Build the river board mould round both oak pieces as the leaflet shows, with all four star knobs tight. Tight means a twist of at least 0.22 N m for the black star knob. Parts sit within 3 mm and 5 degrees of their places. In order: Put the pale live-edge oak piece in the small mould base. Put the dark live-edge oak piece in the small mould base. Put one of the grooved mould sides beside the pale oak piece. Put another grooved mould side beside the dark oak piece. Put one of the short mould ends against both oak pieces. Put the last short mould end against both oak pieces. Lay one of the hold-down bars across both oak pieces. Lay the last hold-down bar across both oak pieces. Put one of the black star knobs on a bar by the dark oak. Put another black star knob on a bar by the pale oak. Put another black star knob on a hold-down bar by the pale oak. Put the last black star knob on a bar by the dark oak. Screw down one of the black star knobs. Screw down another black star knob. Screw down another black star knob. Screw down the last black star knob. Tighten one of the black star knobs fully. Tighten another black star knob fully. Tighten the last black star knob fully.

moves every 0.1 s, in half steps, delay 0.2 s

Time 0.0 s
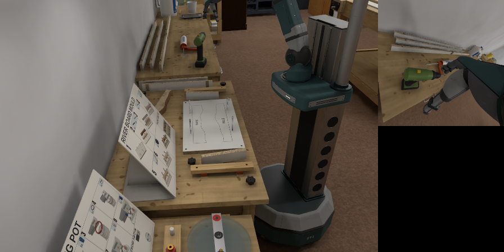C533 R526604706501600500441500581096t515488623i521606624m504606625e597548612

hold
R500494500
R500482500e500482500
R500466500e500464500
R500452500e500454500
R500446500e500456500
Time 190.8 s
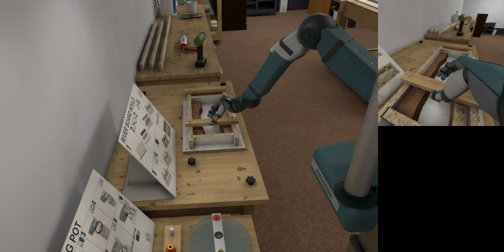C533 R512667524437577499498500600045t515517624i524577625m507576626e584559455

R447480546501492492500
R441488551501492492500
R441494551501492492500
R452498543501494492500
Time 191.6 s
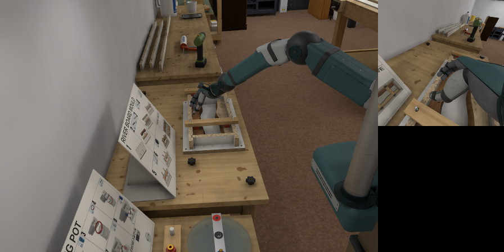C533 R493662540445584494490500599045t515517624i524577625m507576626e578573459

R503500500
B501500500
B507500498
B518500495
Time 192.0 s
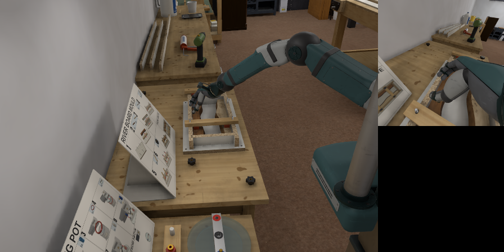C533 R493662540445583494490500599045t515517624i524577625m507576626e578573460

B531500491
B543500488
B553499485
B559499483
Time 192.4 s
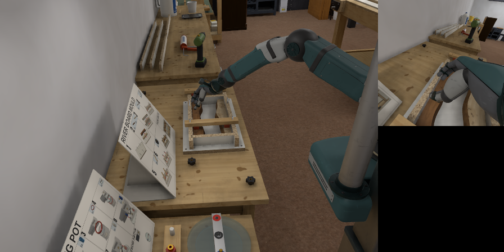C533 R497662555445583496492500600045t515517624i524577625m507576626e580573473

B563499482
B564499482
B563499482
B558499484
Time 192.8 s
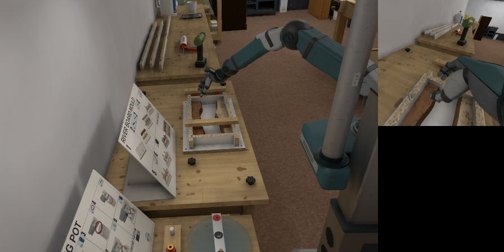C533 R507662588445583498497500600045t515517624i524577625m507576626e585573502

B551499486
B541499489
B529500493
B515500497
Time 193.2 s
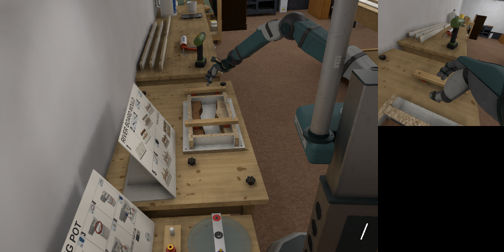C533 R516663616445583501502500600045t515517624i524577625m507576626e591573526

hold
hold
hold
hold
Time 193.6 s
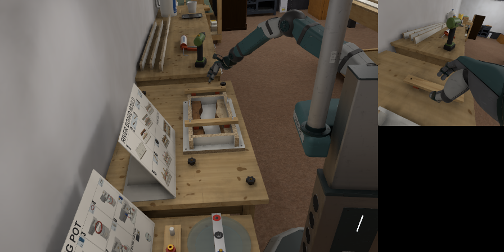C533 R517662620445583501502500600045t515517624i524577625m507576626e591573530

hold
hold
R492508509499498498500
R480520520500498497500
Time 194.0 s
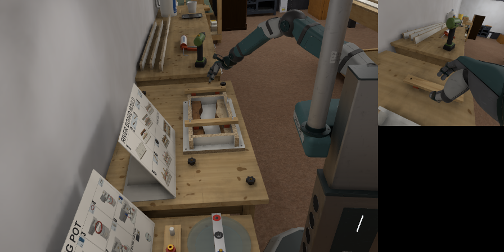C533 R518662620445583501502500600045t515517624i524577625m507576626e592573530

R473532527499496496500
R473538527499496496500
R483538520500496497500
R491530512
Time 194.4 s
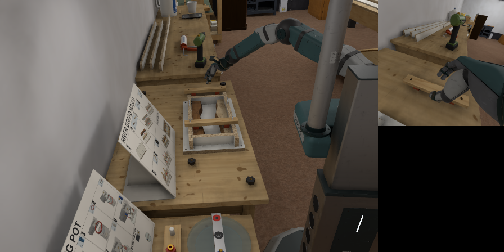C533 R513668625448585499500501600045t515517624i524577625m507576626e589585533

R498516504
R500506500
hold
hold
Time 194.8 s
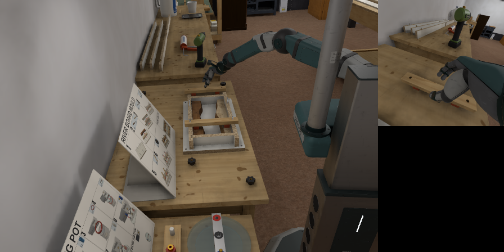C533 R511673626448585499499501600045t515517624i524577625m507576626e588590534

R500514503
R501528504500498497500
R501534504
R501530502
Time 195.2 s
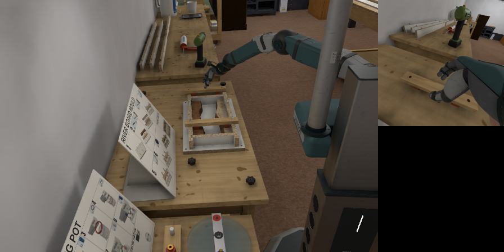C533 R511676627449586499499500600045t515517624i524577625m507576626e588593534

R501526502
R501522502
R500512500
R502504499
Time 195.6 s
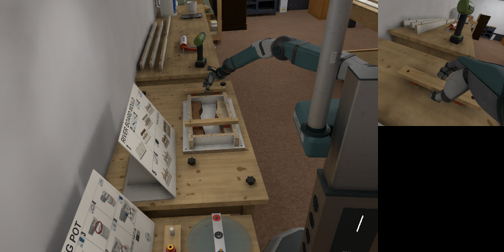C533 R511682627449586499498500600045t515517624i524577625m507576626e587598535

hold
Rt500505500i500496500m500494500
hold
R500500500t500505500i500496500
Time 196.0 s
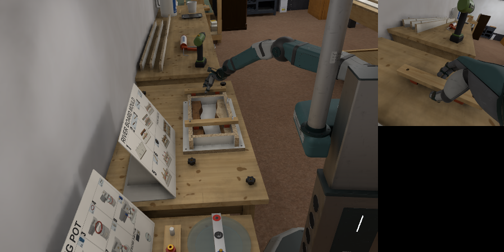C533 R512682627449586499498500600044t515517624i524576625m507576626e587598535

Rt500504500i500496500m500494500
Rt500504500i500496500m500494500
Rt500504500i500496500m500494500
Rt500499500i500496500m500499499
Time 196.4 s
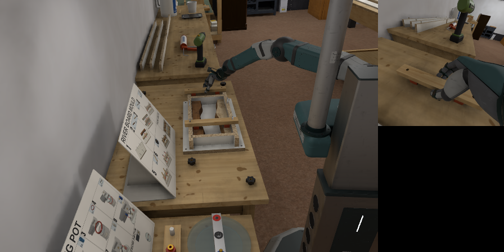C533 R512682627449586499498500600032t515523624i524571625m507568626e587599535

Ri500496500
Ri500496500
Rt500501500i500501500
Rt501512498i500497499m500495499
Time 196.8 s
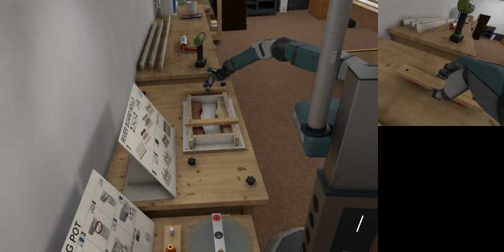C533 R512682627449586499498500600031t515521625i524567625m507567625e587599535

Rt501522495i499493498m499491497
Rt502527492i498488497m499488496
Ri498488496m499487495
Rt502525492i499486496m499486495
hold
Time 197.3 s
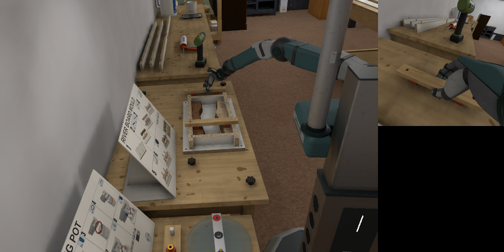C533 R511682627449586499498500600026t515525624i523567625m506567625e587599535

hold
R506480501m500487495
R511458502500502500500
R528436504500504500500
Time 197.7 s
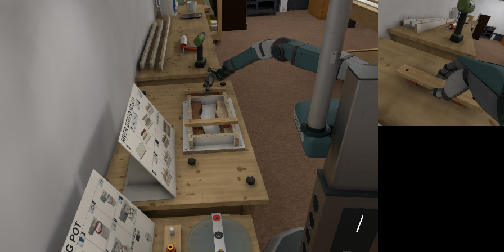C533 R512682627449586499498500600026t515525624i524566625m506566625e588597535

R546424508500506500500
R561416512500508500500
R567418510499510498500
R566426511499508498500
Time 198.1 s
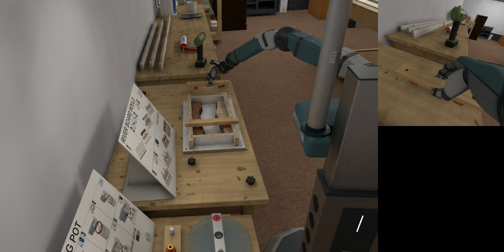C533 R519668629449586501502500600026t515525624i524566625m507566625e592581534

R560436511499508498500
R547450510499506498500
R532466506499504498500
R517482503
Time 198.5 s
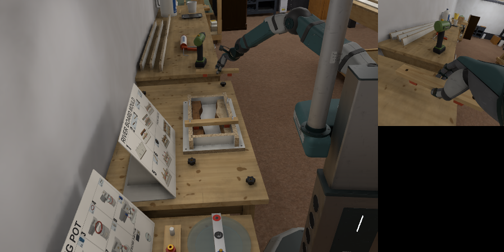C533 R532653631449586504508500600026t515525624i524566625m507566625e599568532

hold
hold
hold
B497500501
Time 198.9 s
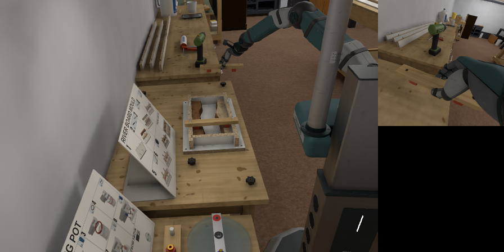C533 R535650632450586504509501600026t515525624i524566625m507566625e600566531

B486500504
R502498499 B471500508
B458500512
R501494494 B448499515
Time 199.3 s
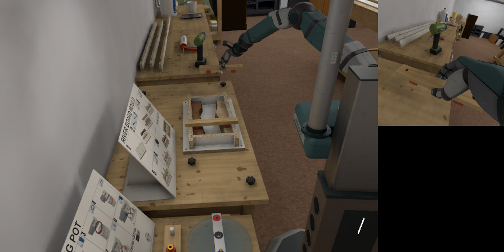C533 R533651625450586503508501600026t515525624i524566625m507566625e599566525

B442499517
B440499517
B443499515
B450499514
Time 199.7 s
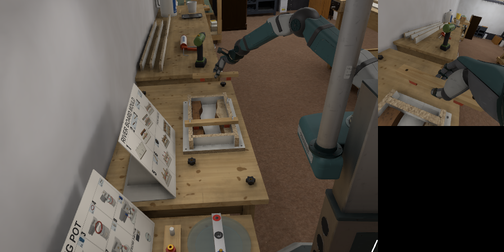C533 R522650596450586501504501600026t515525624i524566625m507566625e593566500

B462499510
B476500506
B490500501
hold
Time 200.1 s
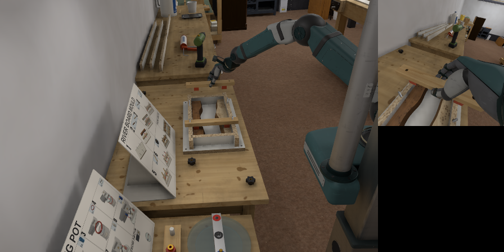C533 R515650575450586500500500600026t515525624i524566625m507566625e589566482

R498502501498500501500
hold
hold
hold
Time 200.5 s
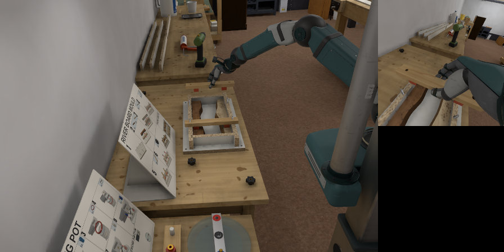C533 R515650575449586499501501600026t515525624i524566625m507566625e589566481

hold
hold
R500500497
R497510490
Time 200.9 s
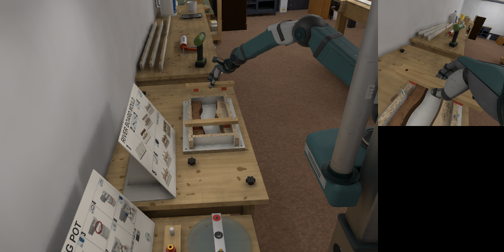C533 R515650575449586499501501600026t515525624i524566625m507566625e589566481

R493522480
R489534476498498501500
R490542473497498500500
R492540479
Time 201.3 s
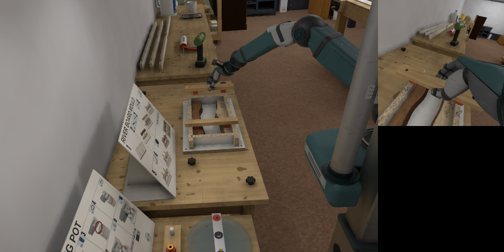C533 R514655572449586498500502600026t515525624i524566625m507566625e588567481

R495532486
R498516494
R499504498500500500500
hold
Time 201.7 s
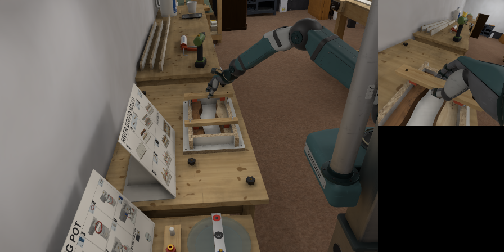C533 R513661569449586497499503600026t515525624i524566625m507566625e587569481

hold
R502500499
R502504499
R501508502
R501510502
R500512500
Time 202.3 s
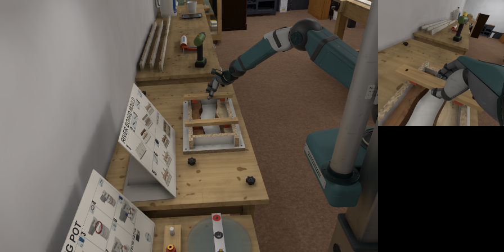C533 R513662568449586497499503600026t515525624i524566625m507566625e586570481

R502512499t503526492
R500508500
hold
hold
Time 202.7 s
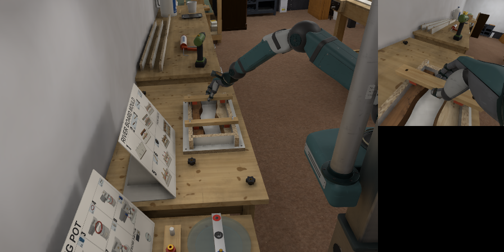C533 R513665569449586497499503600026t515525624i524566625m507566625e586571482

hold
R502502499
R502506499
R500508500
R500510500
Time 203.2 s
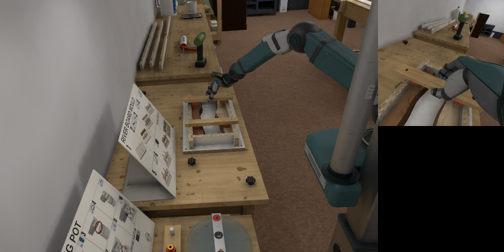C533 R513666569449586497499503600026t516525624i524566625m507566625e586572482

R500510500
R502510499
R502510499
R500510500
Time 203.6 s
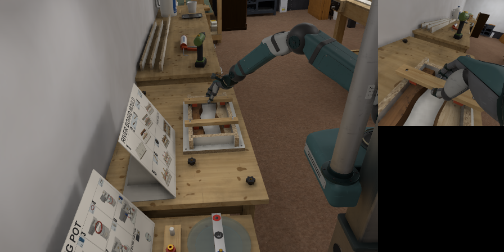C533 R513668569449586497499503600026t516525624i524566625m507566625e585573483

R500510500
R500508500
R502508499
R500510500
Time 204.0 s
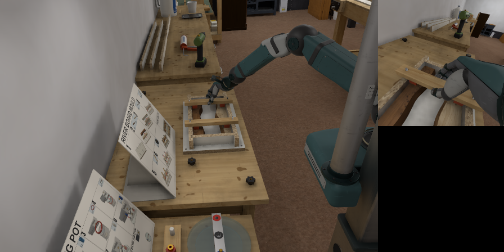C533 R513670569449586497499503600026t516525624i524566625m507566625e585574483

R500508500
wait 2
Rt501514497i498494499m499493498
Rt499500500i499500500m500499500
Rt500498500i500502500m500502500
Rt500496500i501504500m500504500
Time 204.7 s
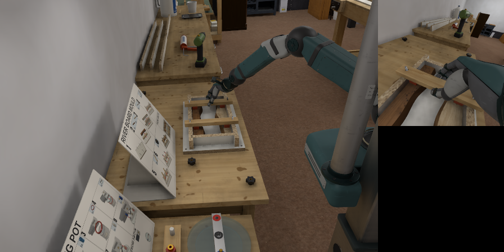C533 R513671569449586497499502600027t516524625i524566625m507566625e585575483

Rt500493500i501509500m500509500
Rm500509500
R500500500t500497500i499505500m500506500
hold
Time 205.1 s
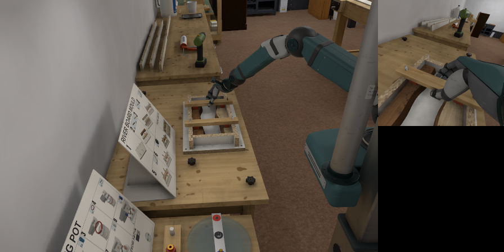C533 R513672569449586497499503600039t515519625i525572625m507572625e585575483

hold
Rt500501500
R500492500
R500480500
R500466500
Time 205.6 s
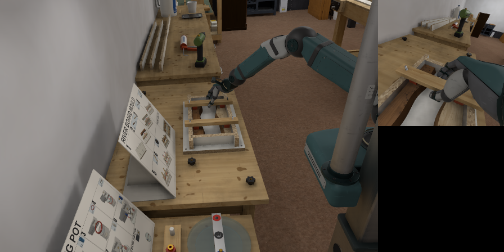C533 R513672569449586497499503600044t515517625i524575625m507576625e585575483

R502456499
R502454499
R500464500
R498476501
